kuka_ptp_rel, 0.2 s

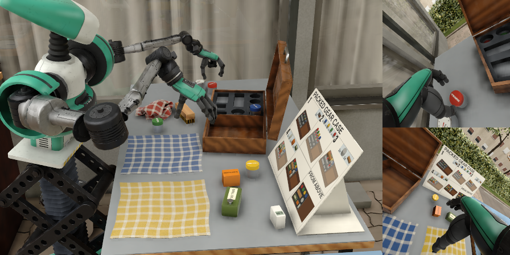R joints 100 26 -77 111 -120 97 -101, 483 7 1045, 0 0 -100, 100 0 0, 96, tips 15 -12 123, 21 106 124, 4 106 125, -13 107 122, -28 104 102. L joints -22 71 41 75 71 -54 1, 425 715 910, 7 3 -100, -89 -45 -8, 61, tips 15 -9 124, 24 -85 125, 6 -85 125, -10 -40 66, -21 -39 60. Torso joints 234. Base. Camera 756 -1311 1702, -19 87 -46, 98 20 -3

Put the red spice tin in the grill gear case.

R: PTP_REL {A1 0.01, A2 -0.05, A3 -0.01, A4 -0.05, A5 -0.01, A6 0.01, A7 0.00}
L: PTP_REL {A1 0.08, A2 0.07, A3 -0.27, A4 -0.21, A5 0.15, A6 0.20, A7 -0.09}
L: GRIP(61.0)
